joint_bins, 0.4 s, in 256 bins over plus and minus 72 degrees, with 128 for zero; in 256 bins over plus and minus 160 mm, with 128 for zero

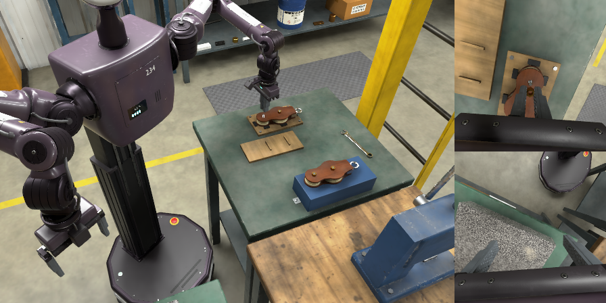R joints 14 131 -6 127 -71 38 126, 331 -389 322, 0 0 -100, 0 100 0, 110. L joints 83 116 -103 119 -72 -6 160, 230 495 91, 0 0 -100, -93 37 0, 12. Torso joints 855. Base. Camera 834 -521 1058, -43 55 -72, 79 61 0

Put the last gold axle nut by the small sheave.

128 128 128 128 128 128 128 255 128 128 128 128 128 127 129 0 128 128 128 128
